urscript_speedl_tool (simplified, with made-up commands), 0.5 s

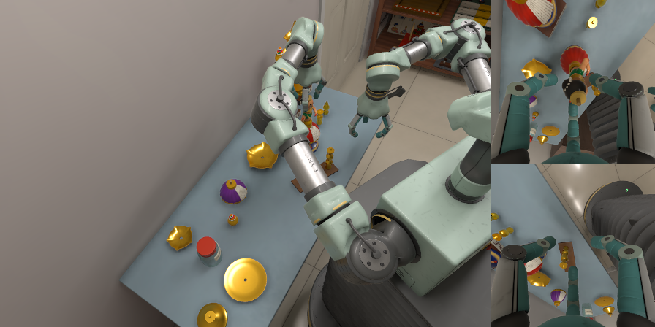R 283 857 711, 0 100 0, -12 0 -99, 62, tips 0 -39 147, 34 20 147, -34 19 146. L 103 809 814, 1 100 0, 92 -1 39, 57, tips 0 37 147, 31 -18 147, -32 -18 147. Base. Camera 1048, -9 81 58, 99 11 0

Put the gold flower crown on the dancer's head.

right: speedl(in_tool([0.000, 0.000, 0.000, 0.00, 0.00, 0.00]), a=5)
right: rq_move(144)
right: set_thumb([0.000, 0.000, 0.000])
right: set_index([0.000, 0.000, 0.000])
right: set_middle([0.000, 0.000, 0.000])
left: speedl(in_tool([-0.038, -0.007, -0.094, 0.00, 0.00, 0.00]), a=5)
left: rq_move(127)
left: set_thumb([0.000, 0.003, 0.000])
left: set_index([0.002, -0.001, 0.000])
left: set_middle([0.000, 0.000, 0.000])
set_base([0.000, 0.000, 0.000])
